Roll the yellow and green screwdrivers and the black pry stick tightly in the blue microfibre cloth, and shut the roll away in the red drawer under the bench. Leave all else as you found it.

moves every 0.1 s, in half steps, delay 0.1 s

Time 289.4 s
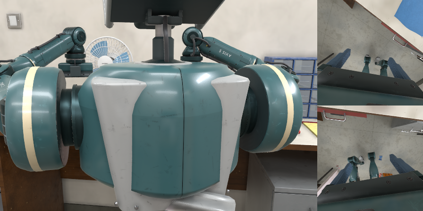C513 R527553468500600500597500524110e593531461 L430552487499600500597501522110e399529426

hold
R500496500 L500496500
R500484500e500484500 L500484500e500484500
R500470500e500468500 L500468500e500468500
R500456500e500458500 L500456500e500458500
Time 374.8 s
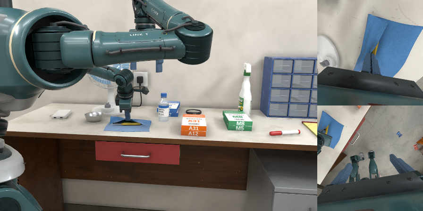C513 R490524475500600500574500433110e522503416 L465586550500589545501545411002e396520550

L501506466512500501500
L501506467512500501500
L500504471510500500511
L500502482506500499500
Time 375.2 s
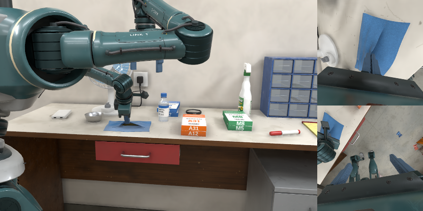C513 R490524475500600500574500433110e522503416 L465587542500585553501553415002e401522547

L499502494502500500500
hold
L500498500498500502540
L501482494490500500540e494484507
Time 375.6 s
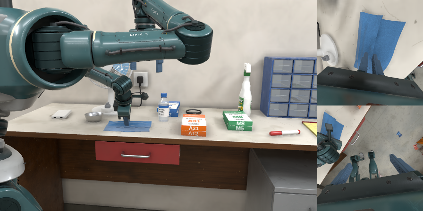C513 R490524475500600500574500433110e522503416 L465588540500583555501555417013e402522546

L501466494480500500536
L506472511465500501500
L511486535455500500500
L514496548449500499500
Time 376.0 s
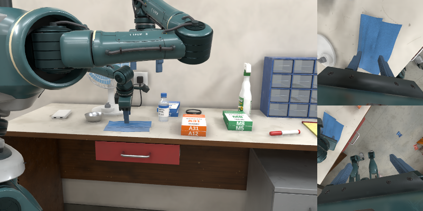C513 R490524475500600500574500433110e522503416 L466583541499593538501538407053e399519549

L514498548451500499500
L511498541459500499500
L508498530468500497500
L504500517482500498500
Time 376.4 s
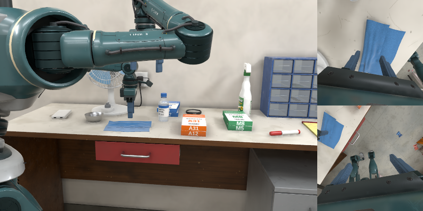C513 R490524475500600500574500433110e522503416 L469582551500600505501505400058e394521551

hold
hold
hold
L504506511500500500460
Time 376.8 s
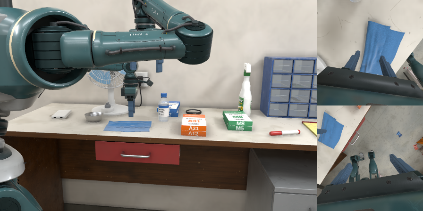C513 R490524475500600500574500433110e522503416 L469582552500600500501500400058e394522551

L506510520500500500460
L503508515500500500460
L501506506500500500460
L499518504500500500461
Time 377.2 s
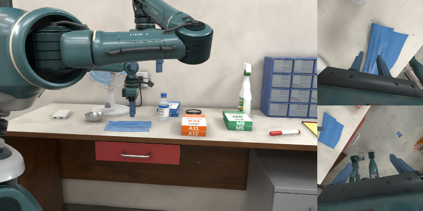C513 R490524475500600500574500433110e522503416 L470584555500600499501499400034e395522551

L500530502
L500532502
L500526500
L499514494
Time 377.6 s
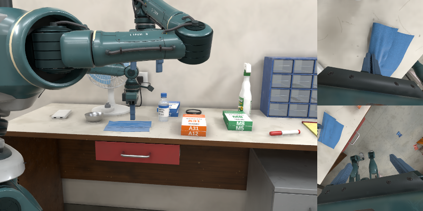C513 R490524475500600500574500433110e522503416 L470589555500600499501499400003e395525550

L501504488
L500504484
L500500484500500500540
L500488492500500500540
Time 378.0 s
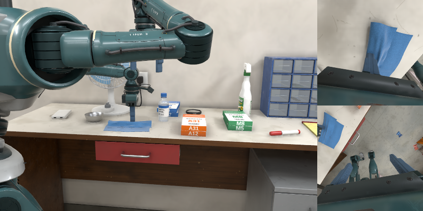C513 R490524475500600500574500433110e522503416 L470590553500600500501500400000e395526550

L500474498500500500540e501480506
L500464498500500500540
L499468496500500500533
L501480496
